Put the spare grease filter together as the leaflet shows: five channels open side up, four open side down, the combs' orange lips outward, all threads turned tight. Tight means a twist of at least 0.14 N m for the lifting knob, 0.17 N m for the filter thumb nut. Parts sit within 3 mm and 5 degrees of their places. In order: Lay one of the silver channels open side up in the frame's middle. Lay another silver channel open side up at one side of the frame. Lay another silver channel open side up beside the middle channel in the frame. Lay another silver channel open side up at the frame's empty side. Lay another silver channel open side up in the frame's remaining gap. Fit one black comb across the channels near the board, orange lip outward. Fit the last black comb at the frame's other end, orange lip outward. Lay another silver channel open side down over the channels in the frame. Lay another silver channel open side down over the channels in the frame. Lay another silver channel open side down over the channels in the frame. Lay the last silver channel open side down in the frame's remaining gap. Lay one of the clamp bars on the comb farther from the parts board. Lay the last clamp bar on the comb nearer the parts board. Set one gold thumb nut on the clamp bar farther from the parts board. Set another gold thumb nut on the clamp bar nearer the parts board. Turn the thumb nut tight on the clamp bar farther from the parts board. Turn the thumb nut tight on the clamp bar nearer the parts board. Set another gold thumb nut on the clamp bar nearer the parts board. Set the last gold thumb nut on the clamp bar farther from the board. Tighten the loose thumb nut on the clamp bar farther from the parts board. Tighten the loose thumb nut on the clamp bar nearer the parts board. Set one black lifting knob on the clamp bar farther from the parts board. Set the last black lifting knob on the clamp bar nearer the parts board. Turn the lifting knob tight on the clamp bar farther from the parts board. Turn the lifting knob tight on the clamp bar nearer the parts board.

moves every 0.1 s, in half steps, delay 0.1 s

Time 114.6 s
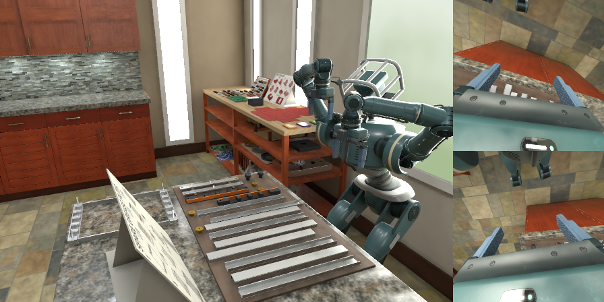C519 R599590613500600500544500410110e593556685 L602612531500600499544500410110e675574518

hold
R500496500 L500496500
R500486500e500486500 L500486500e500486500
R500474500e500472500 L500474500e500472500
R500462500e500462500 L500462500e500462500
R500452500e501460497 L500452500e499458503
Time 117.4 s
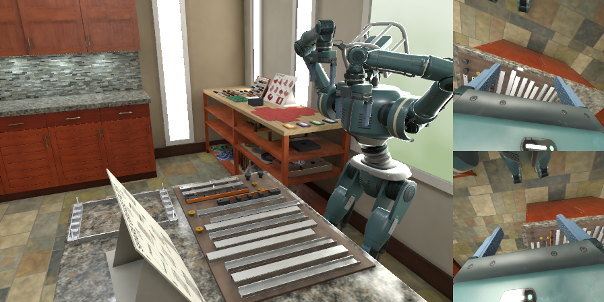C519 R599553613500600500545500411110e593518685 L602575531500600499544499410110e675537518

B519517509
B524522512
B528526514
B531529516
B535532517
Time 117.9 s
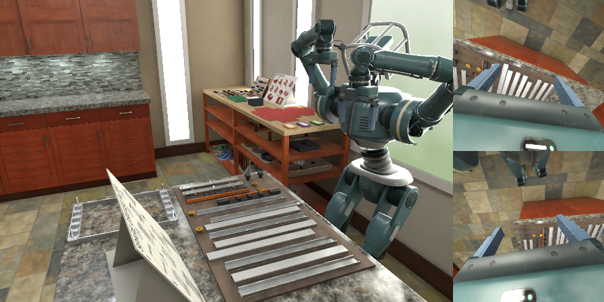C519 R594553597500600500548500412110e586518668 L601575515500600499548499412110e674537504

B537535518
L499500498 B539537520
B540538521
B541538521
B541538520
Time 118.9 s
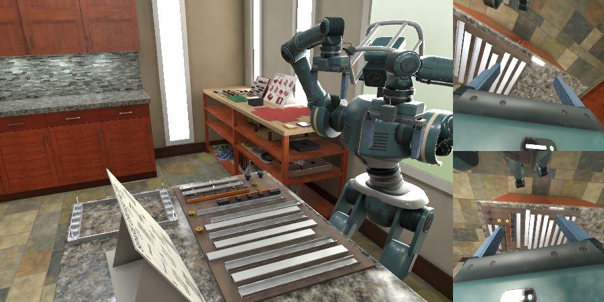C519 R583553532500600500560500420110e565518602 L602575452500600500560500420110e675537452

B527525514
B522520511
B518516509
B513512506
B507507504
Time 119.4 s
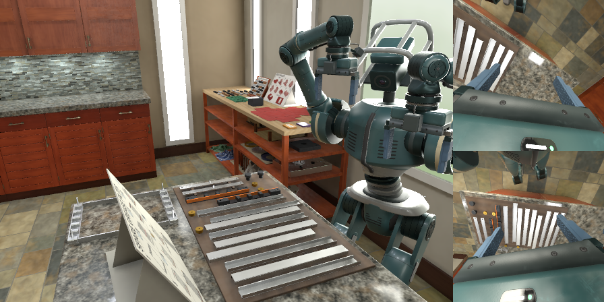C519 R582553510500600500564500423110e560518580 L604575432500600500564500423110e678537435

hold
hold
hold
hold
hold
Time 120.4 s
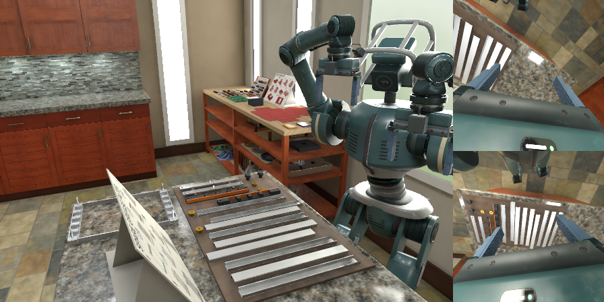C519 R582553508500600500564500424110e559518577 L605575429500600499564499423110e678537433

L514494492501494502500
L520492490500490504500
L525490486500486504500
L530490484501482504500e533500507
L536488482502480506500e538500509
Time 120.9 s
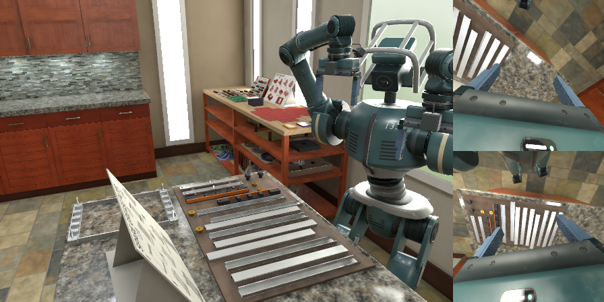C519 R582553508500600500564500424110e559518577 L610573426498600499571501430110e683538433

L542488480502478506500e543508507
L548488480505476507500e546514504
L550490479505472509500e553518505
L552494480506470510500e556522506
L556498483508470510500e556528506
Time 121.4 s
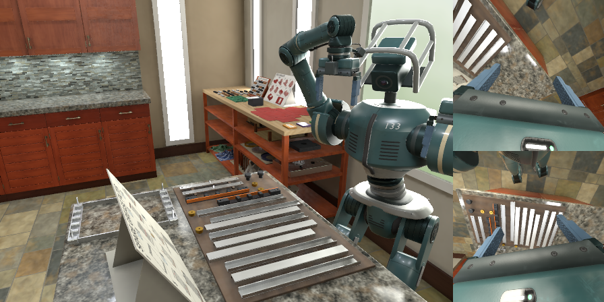C519 R582553508500600500564500424110e559518577 L622570421490600502585509448110e695540435

L556500485512470510500e555534505
L555504487515470511500e555542503
L553510493515470511500e552548502
L548516497518472513500e549556500
L540520500520474514500e544562498
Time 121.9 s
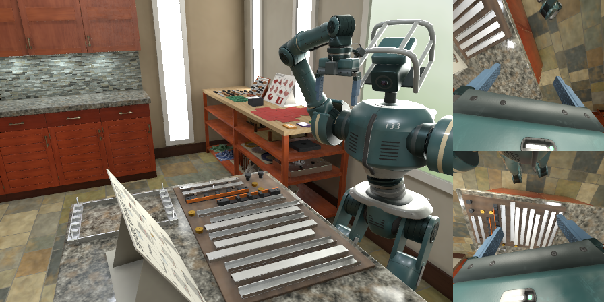C519 R582553508500600500564500424110e559518577 L637572418478597509594524476110e711551436

L534522504524476512500e537566496
L525526510526478512500e527570492
L514528514526482512500e517576487
L503528518525488510500e504574483
L492528524527492509500e495572481
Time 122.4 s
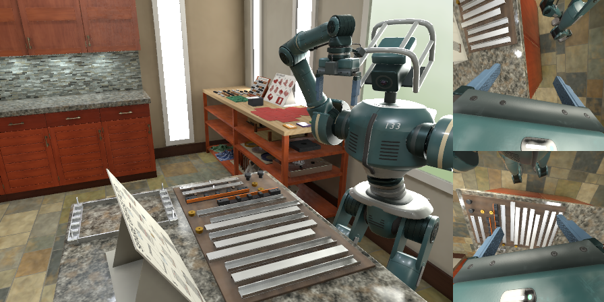C519 R582553508500600500564500424110e559518577 L643578420462589524592538502110e719570434

L482526531526496507500e483574477
Re502498499 L472520534526500505500e468570472
L465516533522500502500e456560468
L459508526517498500500e445552468
L452502510515492499500e436542467
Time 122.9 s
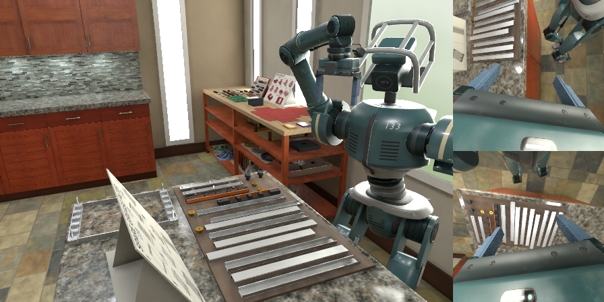C519 R582553508500600500564500424110e560518577 L637584428457580542590541515110e713589428

L444494494511484496500
L437488486510476492500
L427486487512474487500
L412492499518470480500e413494473
L401502514525468471500e415484479
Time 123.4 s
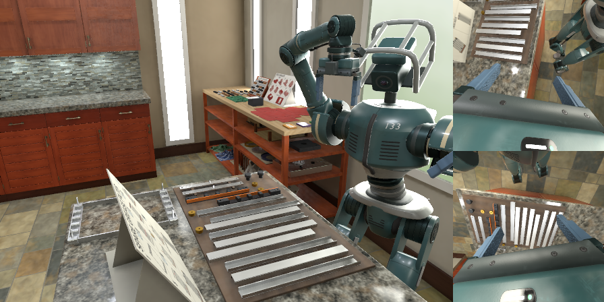C519 R582553508500600500564500424110e560518577 L620582426455578544588531536110e693596419

L399512526527466464500e413480484
L402518535526466460500e415476490
L408522539520466458500e423470495
L414522544515464456500e423466500
Re499502498 L420522543507462457500e427462504
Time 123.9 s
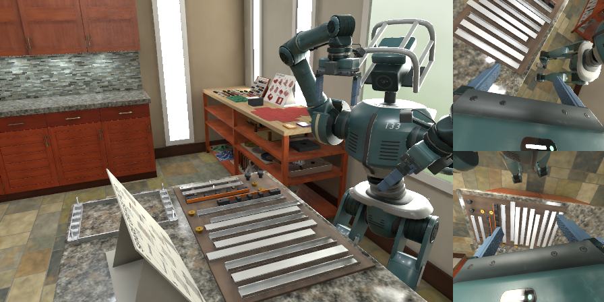C519 R582553508500600500564500423110e560518577 L594586434469581549576489564110e670590415

L426522541501462459500e435458510
L434522536498460462500e439456513
L442524533493460464500e440456517
L447524529488460468500e450452519
L453522522485460472500e453452522
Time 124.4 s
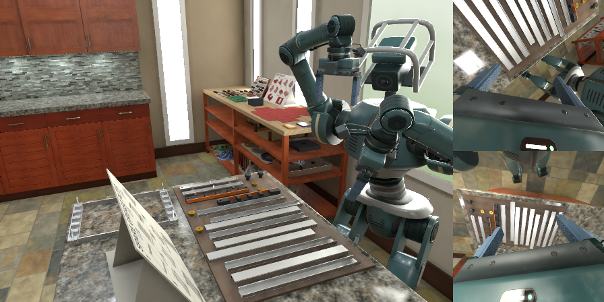C519 R582553508500600500564500424110e559518577 L575592444485590540540468586110e651578418

L459518516484460474500e458454525
L465516509483460477500e462456525
L470514505480462482500e467458525
L475510501480466486500e473464523
L478508498480468488500e475464524
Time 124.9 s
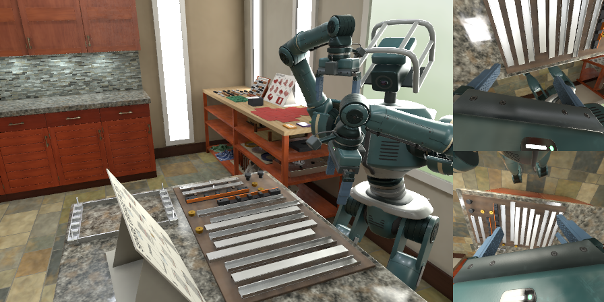C519 R582553508500600500564500424110e559518577 L565597448495598521499479598110e640566424

L481506495481470490500e479468523
L485504493483474494500e483470522
L487502494485476495500e490474519
L489500494488480496500e489480517
L491500493490484497500e494484513
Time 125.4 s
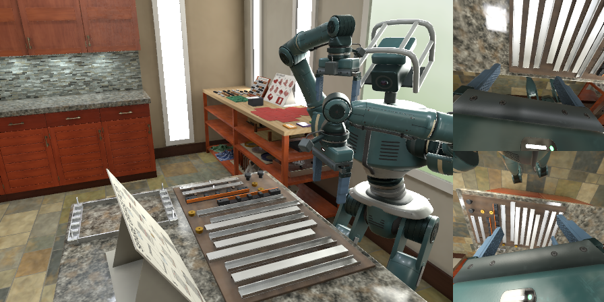C519 R582553508500600500564500423110e559518577 L561598446499600505473495596110e634557430

L496500495493490498500
L497500497496494500500
hold
L499500498498498501500
L500500500
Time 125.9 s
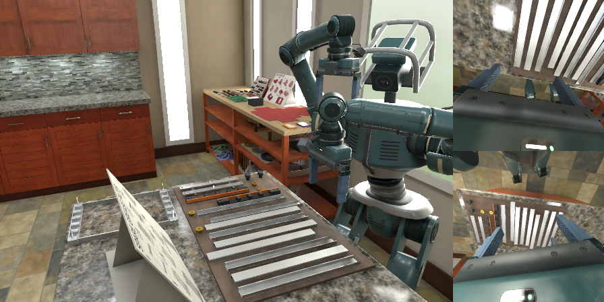C519 R582553508500600500564500424110e559518577 L560598445500600500466500594110e632555432

hold
hold
R490512495500518500460 L500516500500502500460
R477528491500538500460 L500536500501502497460
R465544486500562500460 L500558500501500497460
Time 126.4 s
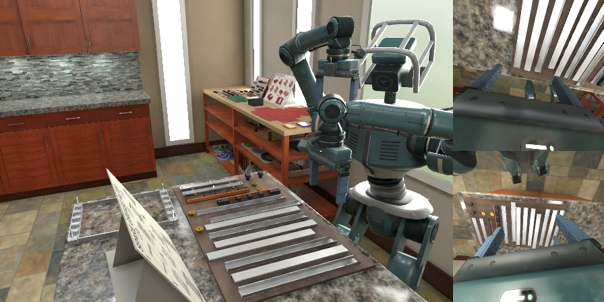C519 R580554507500600500557500418103e559518577 L560600445500600500466500594100e633555432

R455556483500580500460e487508501 L500572500500500500460
R450564481500592500460e476514494 L500578500500500500460
R447568479500596500462e472516489 L500574500500500500464
R447568479500596500500e472518487 L500560500
R447566479500596500500e478516487 L500542500
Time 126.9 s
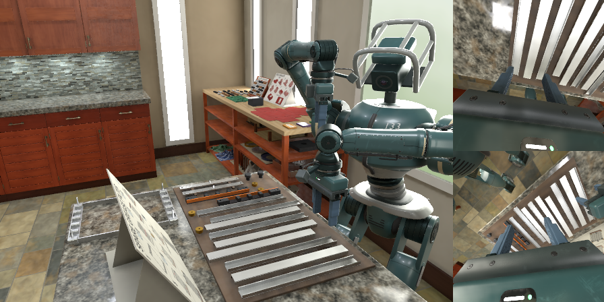C519 R568570502500600500482500402058e555521576 L560619445501600500466500594055e632563429

R447566479501596502500e476518483 L500520500
R449568479501596502500e480516482
R449568479498596501500e480520480
R447566479498596501500e475524480 L500500500
R445566480501598502500e476524475
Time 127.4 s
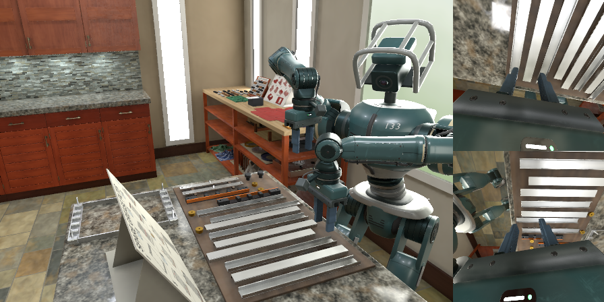C519 R554589496500600500412500452042e549526571 L560623445501600500466500594042e632566428

R447566479501598502500e473528474
R448568477498596501500e465540475
R447568479498596501500e464544478
R445566480501598502500e463550476
R447566479501596502500e467548474
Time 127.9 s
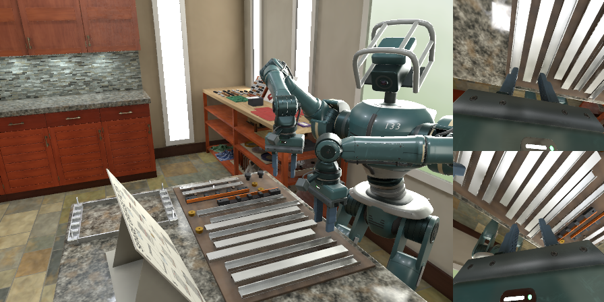C519 R539607490500600500408500540042e540535564 L560623445501600500466500594042e632566428

R449564479500592500500e470548477
R452560482498586501500e471550481
R465546486499568503500e480540486
R477532491501546502500e492520486
R490514495500524500500
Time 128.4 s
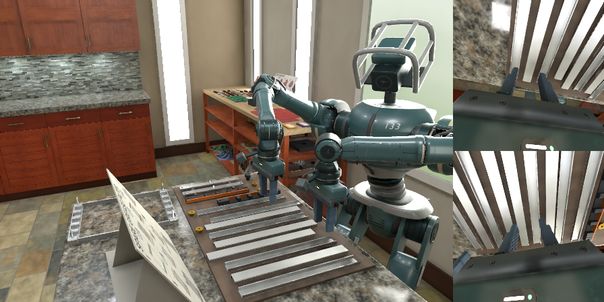C519 R527622485500600500460500592042e533548558 L560623445501600500466500594042e632566428

R497504499
R498500501
hold
L497502499
L487510488501500502500
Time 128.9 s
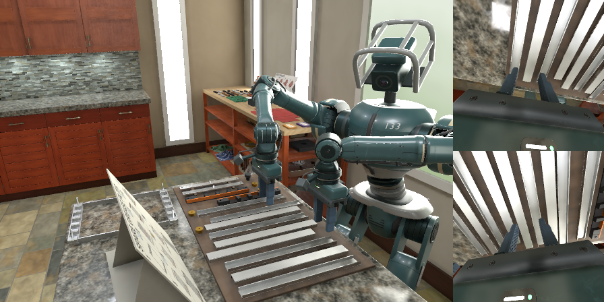C519 R526623485500600500466500594042e532549557 L560623445501600500466500594042e632566428

L470522473
L452534454
L440544444
L437556443
L444562449
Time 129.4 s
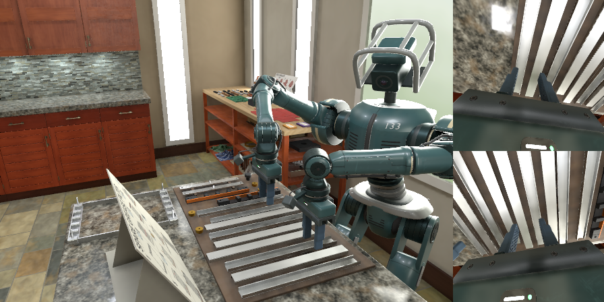C519 R526623485500600500466500594042e532549557 L549631435500600501466499594042e625571431

L466558468
L489548487
L499528496
hold
hold
